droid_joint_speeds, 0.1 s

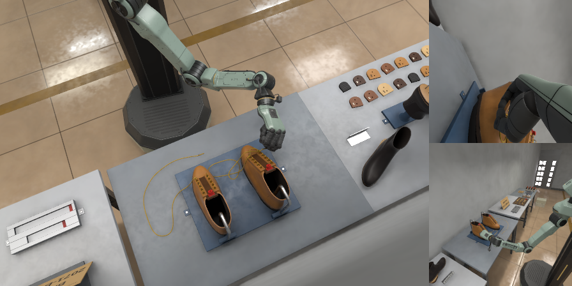R joints -50 33 88 -62 -73 19, 682 384 99, 59 -43 -68, 80 28 53, 0, tips 22 48 129, 25 65 131, 8 53 80, -13 49 72. Torso joints 460. Camera 1082 100 1236, -38 8 -92, 23 97 -2

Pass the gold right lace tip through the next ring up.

[-0.11, 0.07, 0.10, -0.03, -0.16, -0.11, 1.00, 0.000, 0.000, 0.000, 0.000, 0.000, 0.000, 0.000, 0.000, 0.000, 0.000, 0.000, 0.000, 0.000]
